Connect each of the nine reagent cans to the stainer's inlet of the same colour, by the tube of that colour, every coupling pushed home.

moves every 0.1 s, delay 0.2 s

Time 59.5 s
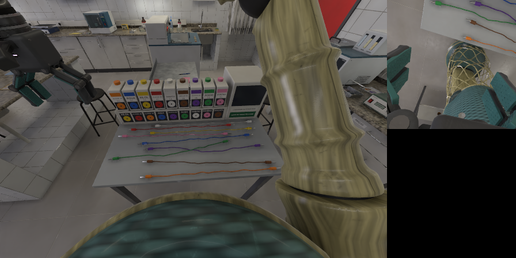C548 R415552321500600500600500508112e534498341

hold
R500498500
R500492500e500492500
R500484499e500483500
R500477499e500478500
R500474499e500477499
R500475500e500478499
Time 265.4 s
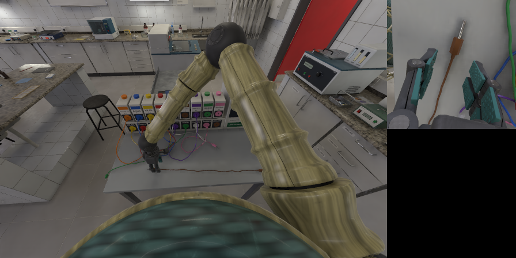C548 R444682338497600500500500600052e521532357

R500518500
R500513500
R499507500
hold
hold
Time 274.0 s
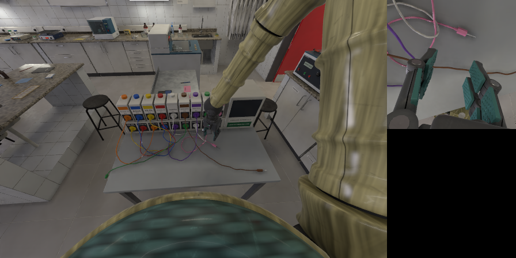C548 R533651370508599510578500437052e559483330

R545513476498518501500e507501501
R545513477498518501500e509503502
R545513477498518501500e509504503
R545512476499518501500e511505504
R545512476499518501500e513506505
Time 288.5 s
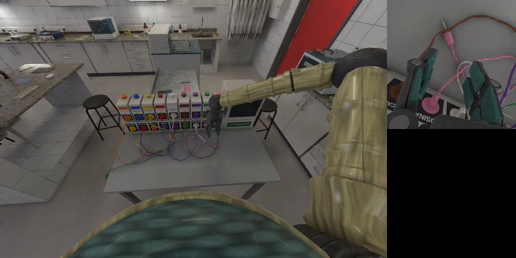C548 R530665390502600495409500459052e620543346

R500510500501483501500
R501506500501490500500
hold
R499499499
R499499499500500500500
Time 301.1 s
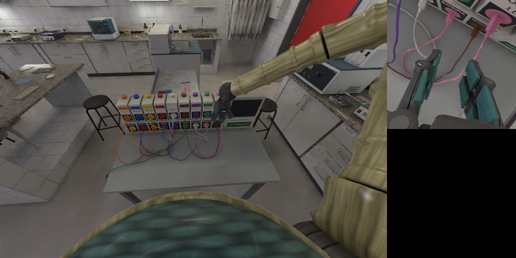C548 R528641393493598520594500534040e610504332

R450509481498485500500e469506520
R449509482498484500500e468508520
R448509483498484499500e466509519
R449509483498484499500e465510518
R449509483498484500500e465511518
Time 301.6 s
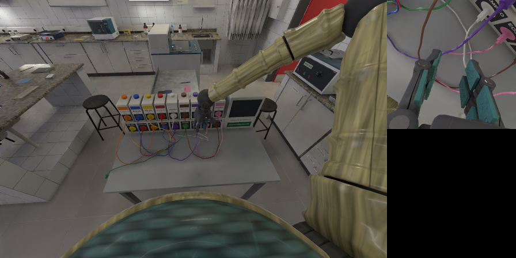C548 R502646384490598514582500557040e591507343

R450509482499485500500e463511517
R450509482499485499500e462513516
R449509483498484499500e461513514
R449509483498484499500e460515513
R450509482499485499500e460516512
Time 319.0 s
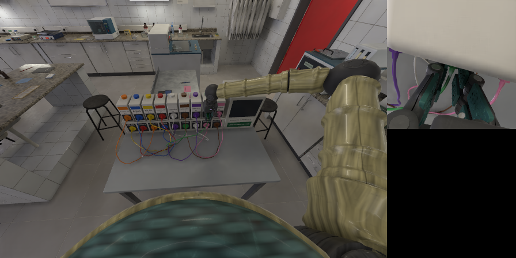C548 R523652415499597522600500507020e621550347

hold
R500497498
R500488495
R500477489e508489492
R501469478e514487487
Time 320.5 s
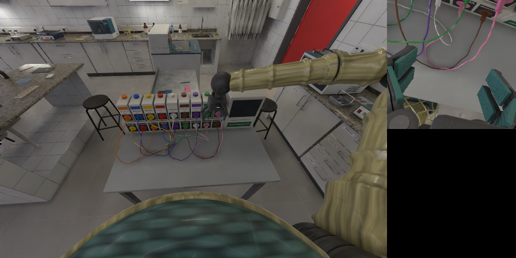C548 R526619378498598522600500507100e638532328

Re500499499
hold
hold
hold
hold
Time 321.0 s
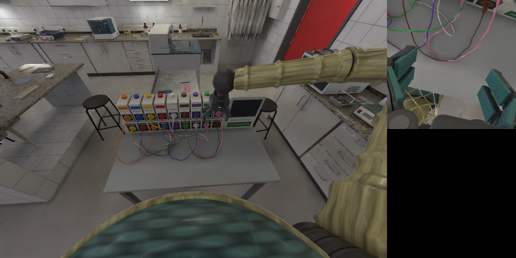C548 R526616374498598521600500507100e639531327

hold
hold
hold
hold
hold
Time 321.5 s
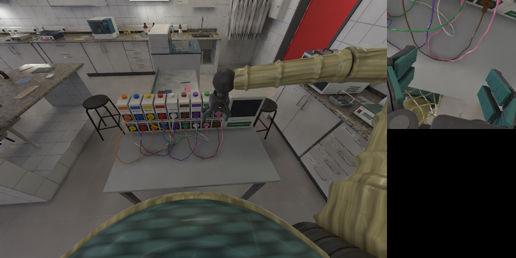C548 R526616375498598521600500507100e639531327

hold
hold
hold
hold
hold
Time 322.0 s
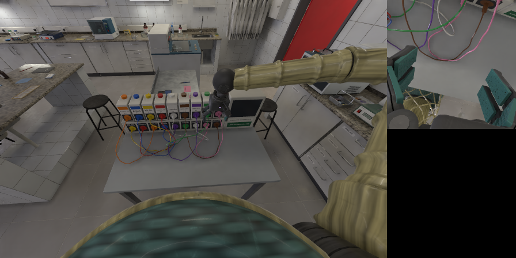C548 R526616375498598521600500507100e639531327

done
